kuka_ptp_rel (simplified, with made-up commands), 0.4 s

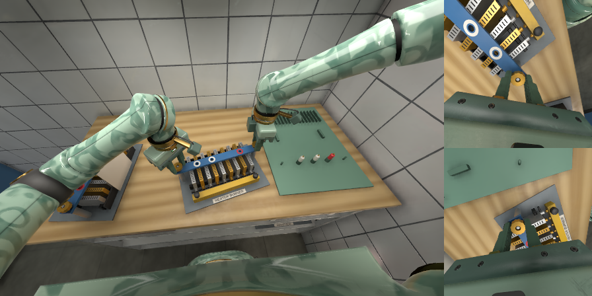R joints 126 26 -136 106 126 -62 173, 470 -161 107, 0 0 -100, -100 5 0, 27. L joints 62 27 -58 118 130 -153 -171, 404 109 109, 0 0 -100, -76 65 0, 27. Torso joints 308. Base. Camera 152 -8 516, 61 -6 -79, -10 -100 0

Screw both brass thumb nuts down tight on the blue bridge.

R: PTP_REL {A1 0.05, A2 0.27, A3 -0.04, A4 0.38, A5 -0.59, A6 0.37, A7 0.05}
R: GRIP(37.1)
L: PTP_REL {A1 0.45, A2 -0.12, A3 -0.48, A4 -0.35, A5 0.46, A6 -0.06, A7 0.00}
L: GRIP(37.1)
